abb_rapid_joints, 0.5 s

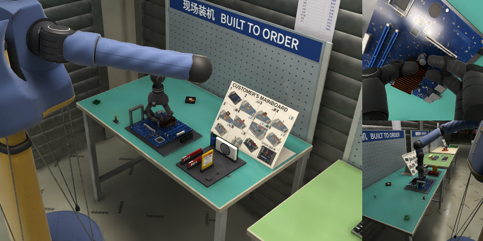R joints 77 52 -103 119 -73 -18 40, 580 -280 58, 0 1 -100, -42 91 1, 15, tips 0 -20 158, 15 18 160, -15 17 160. Torso joints 843. Base. Camera -777 -1670 1309, 62 56 -54, 67 -74 1
MoveAbsJ [76.8,52.5,-103.0,118.7,-72.6,-18.2,39.5], vmax, fine, tool0;
g_MoveTo 14.7;
Set_thumb [0.0,-19.7,158.2];
Set_index [15.2,18.2,160.3];
Set_middle [-15.2,17.0,159.7];
Set_torso [843.4];
Set_base [0.0,0.0,0.0];

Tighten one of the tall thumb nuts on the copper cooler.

MoveAbsJ [79.3,51.9,-106.8,119.5,-70.7,-17.9,-14.8], vmax, fine, tool0;
g_MoveTo 14.6;
Set_thumb [0.0,-19.6,158.3];
Set_index [15.2,18.5,160.1];
Set_middle [-15.2,17.3,159.8];
Set_torso [844.3];
Set_base [-0.2,0.1,0.0];
